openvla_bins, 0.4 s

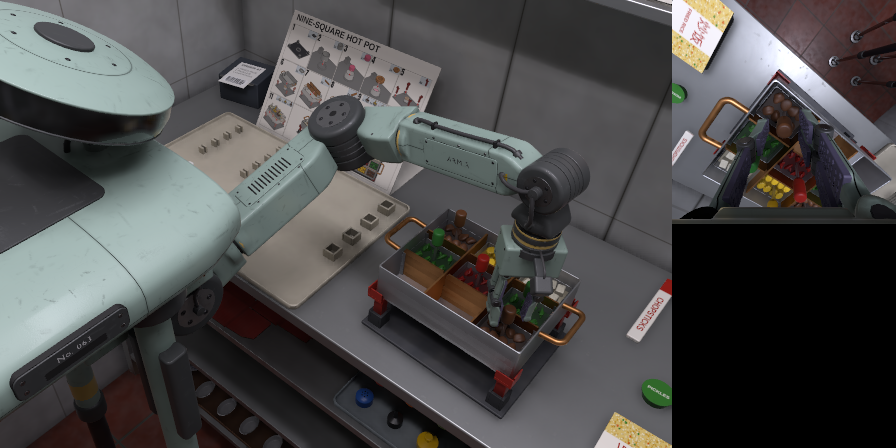R 265 128 1002, -4 75 66, -100 -5 -1, 38. Base. Camera 945, 4 -75 -66

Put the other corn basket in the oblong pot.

84 80 145 128 128 128 81 128 128 128
